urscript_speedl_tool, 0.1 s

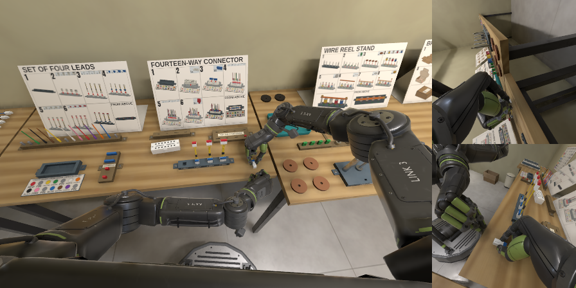R 151 602 367, 1 93 -36, -99 -3 -10, 1, tips 16 35 124, 17 57 126, 6 45 63, -10 43 56, -22 42 51. L 148 596 297, -4 53 85, -100 1 -5, 0, tips 14 -38 124, 18 -49 125, 6 -44 69, -10 -41 61, -21 -40 55. Base. Head 3 53. Camera 1421, 0 80 60, 100 0 0

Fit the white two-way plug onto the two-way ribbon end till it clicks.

speedl(in_tool([-0.010, 0.005, -0.007, 0.00, 0.00, 0.00]), a=5) # right
rq_move(255) # right
set_thumb([0.000, 0.000, 0.000]) # right
set_index([0.000, 0.000, 0.000]) # right
set_middle([0.000, 0.000, 0.000]) # right
set_ring([0.000, 0.000, 0.000]) # right
set_little([0.000, 0.000, 0.000]) # right
speedl(in_tool([0.000, 0.000, 0.000, 0.00, 0.00, 0.00]), a=5) # left
rq_move(254) # left
set_thumb([0.000, 0.000, 0.000]) # left
set_index([0.000, 0.000, 0.000]) # left
set_middle([0.000, 0.000, 0.000]) # left
set_ring([0.000, 0.000, 0.000]) # left
set_little([0.000, 0.000, 0.000]) # left
set_base([0.000, 0.000, 0.00])
set_head([0.00, 0.00])
